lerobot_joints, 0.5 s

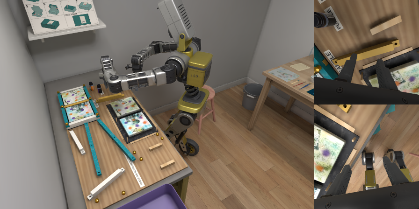R joints 79 -9 -84 90 -101 98 87, 320 129 113, 0 0 -100, 17 -99 0, 66. L joints 83 43 -84 88 -96 92 -28, 502 225 111, 1 2 -100, -96 -29 -1, 40. Torso joints 405. Base. Camera -365 1145 944, 36 -68 -63, -89 -46 -1
{"right_j1.pos": 79.2, "right_j2.pos": -8.8, "right_j3.pos": -83.6, "right_j4.pos": 89.6, "right_j5.pos": -100.6, "right_j6.pos": 97.8, "right_j7.pos": 87.3, "right_grip.pos": 60, "left_j1.pos": 83.1, "left_j2.pos": 42.7, "left_j3.pos": -83.6, "left_j4.pos": 87.7, "left_j5.pos": -96.1, "left_j6.pos": 91.8, "left_j7.pos": -28.5, "left_grip.pos": 36, "t1.pos": 404.9, "forward.pos": 0.0, "left.pos": 0.0, "turn_left.pos": 0.0}

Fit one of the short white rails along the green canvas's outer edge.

{"right_j1.pos": 79.2, "right_j2.pos": -8.8, "right_j3.pos": -83.6, "right_j4.pos": 89.6, "right_j5.pos": -100.7, "right_j6.pos": 97.8, "right_j7.pos": 87.3, "right_grip.pos": 60, "left_j1.pos": 81.4, "left_j2.pos": 57.3, "left_j3.pos": -82.3, "left_j4.pos": 86.5, "left_j5.pos": -97.2, "left_j6.pos": 90.3, "left_j7.pos": -30.3, "left_grip.pos": 36, "t1.pos": 404.9, "forward.pos": 0.0, "left.pos": 0.0, "turn_left.pos": 0.0}
